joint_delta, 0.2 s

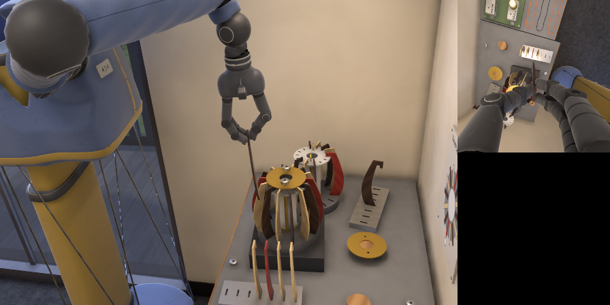R joints 125 53 -110 127 -83 19 -25, 609 -291 516, 4 2 -100, -99 -12 -4, 0, tips 0 -10 176, 15 10 178, -15 11 177. Torso joints 889. Base. Camera 779 -1312 1071, -19 84 -51, 98 16 -10

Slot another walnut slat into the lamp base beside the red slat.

R482430508451523512445500t500529484i500478489m500479489 B500500500
